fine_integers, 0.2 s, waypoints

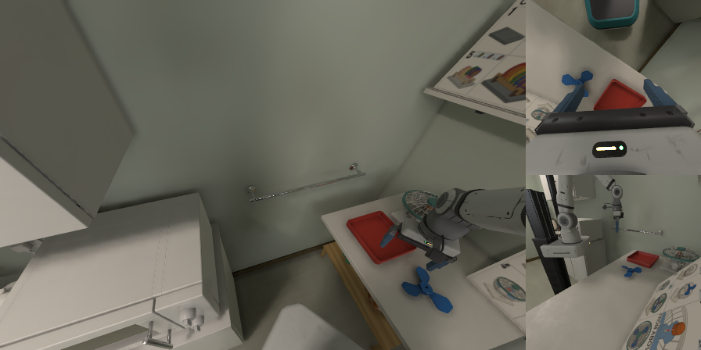R 427 -21 267, 0 0 -100, 0 100 0, 110. Base. Head 35 42. Camera -8 198 795, 61 43 -67, 57 -82 0
42722,-2097,26719,4,31408,7,11000,0,0,0,6111,7341

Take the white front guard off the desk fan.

42707,-2087,26742,1,31398,10,11000,3939,10,-1163,6112,7341
